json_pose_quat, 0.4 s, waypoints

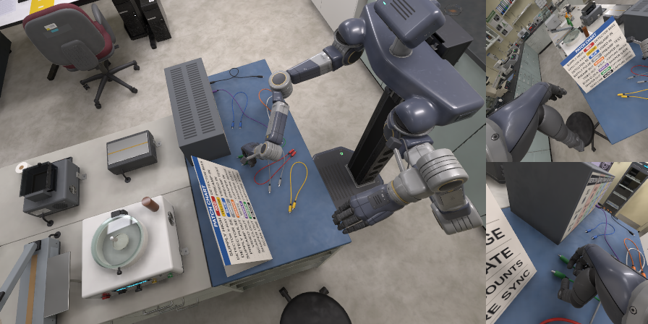R 599 -14 882, 25 5 -97, 22 -98 0, 11, tips 17 28 106, 17 66 108, 6 43 74, -10 41 66, -21 39 60. L 377 432 1260, 0 0 -100, -100 0 0, 96, tips 15 12 123, 21 -106 124, 4 -106 125, -13 -107 122, -28 -104 102. Base. Camera 643 579 1994, -2 -47 -88, -96 27 -12
{"right": {"position": [0.599, -0.014, 0.882], "rotation": [0.013, -0.986, -0.108, -0.128], "gripper": 0.011, "thumb": [0.017, 0.028, 0.106], "index": [0.017, 0.066, 0.108], "middle": [0.006, 0.043, 0.074], "ring": [-0.010, 0.041, 0.066], "little": [-0.021, 0.039, 0.060]}, "left": {"position": [0.377, 0.432, 1.260], "rotation": [0.001, 0.707, -0.707, 0.000], "gripper": 0.096, "thumb": [0.015, 0.012, 0.123], "index": [0.021, -0.106, 0.124], "middle": [0.004, -0.106, 0.125], "ring": [-0.013, -0.107, 0.122], "little": [-0.028, -0.104, 0.102]}, "base": [0.000, 0.000, 0.000]}

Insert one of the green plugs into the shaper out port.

{"right": {"position": [0.604, -0.010, 0.855], "rotation": [0.012, -0.986, -0.102, -0.128], "gripper": 0.012, "index": [0.017, 0.065, 0.108], "middle": [0.007, 0.043, 0.074], "ring": [-0.010, 0.041, 0.065]}}
